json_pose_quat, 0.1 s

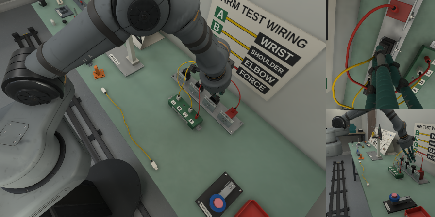R 680 -128 129, 42 -5 -90, -51 -84 -19, 19. Base. Camera 231 -270 706, 33 36 -87, 75 -67 1
{"arm": {"position": [0.680, -0.128, 0.129], "rotation": [0.039, -0.934, 0.282, -0.216], "gripper": 0.019}, "base": [0.000, 0.000, 0.000]}

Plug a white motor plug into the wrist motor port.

{"arm": {"position": [0.682, -0.125, 0.125], "rotation": [0.040, -0.934, 0.281, -0.216], "gripper": 0.000}}
